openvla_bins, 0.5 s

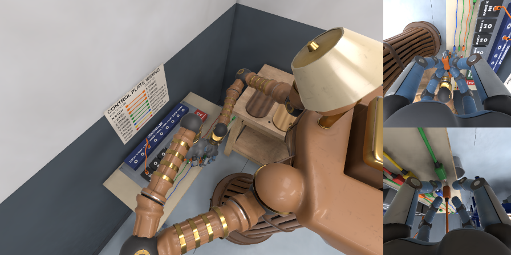R 63 222 1261, -37 74 56, -3 60 -80, 42, tips 0 -31 179, 31 0 179, 0 31 179, -31 0 179. L 3 140 919, 1 53 85, -99 15 -8, 12, tips 0 17 176, 16 -6 175, 3 -15 176, -16 5 175. Base. Camera 1221, -1 -54 -84

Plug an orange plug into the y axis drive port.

127 128 128 128 128 128 43 128 132 128 125 128 128 128 124 128 131 128 128 128 128 128 128 128 128 0 128 128 127 128 128 128 127 128 128 128 128 128 128 128 128
